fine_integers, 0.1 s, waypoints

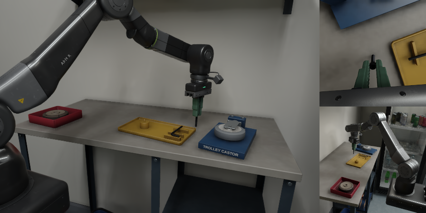R 622 -358 58, 0 0 -100, -92 38 0, 12. Base. Camera -221 -540 324, 89 36 -27, 38 -92 2
62238,-35797,5832,-17448,26121,18,1159,0,0,0

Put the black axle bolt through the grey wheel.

62183,-35904,9921,-17433,26124,-21,888,-41,-15,0
